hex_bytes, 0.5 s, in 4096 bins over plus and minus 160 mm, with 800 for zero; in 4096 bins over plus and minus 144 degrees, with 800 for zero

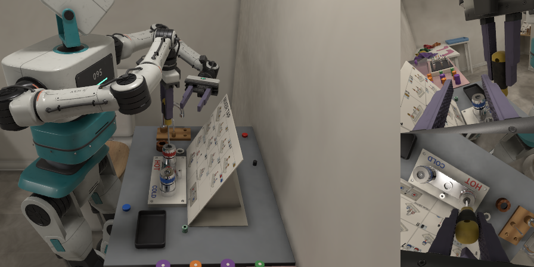R -99 588 1068, 0 100 0, -40 0 92, 32. L -16 572 1092, -28 13 -95, -96 0 29, 52. Base. Camera 840, 2 53 85, 100 -3 0

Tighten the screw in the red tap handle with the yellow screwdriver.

7ED81981E800802B08FFF800800800800800800977800800800
